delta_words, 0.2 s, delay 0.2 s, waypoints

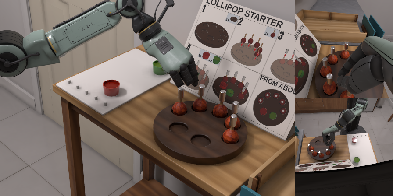R 132 635 1044, 42 88 21, 45 0 -89, 0, tips 20 49 147, 23 66 151, 8 53 80, -14 50 71. Camera 1602, 1 56 83, 100 -2 0

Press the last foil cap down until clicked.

R left 28 down 12 near 8 tipaway 0t500503499i500497500m500500500r500500500
